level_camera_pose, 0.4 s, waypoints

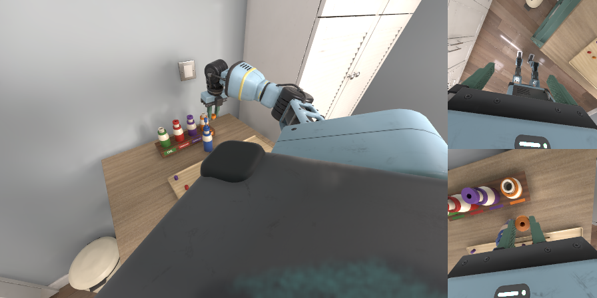R -53 380 673, -12 98 16, 81 1 59, 29. L -319 148 -52, 0 100 0, 50 0 87, 110. Base. Head -60 42. Camera 1422, 0 67 74, 100 0 0
R487595418488598516581501559029 L420537237500600500550500587110 B500500500 E500500

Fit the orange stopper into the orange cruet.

R475588429488598517581499559001
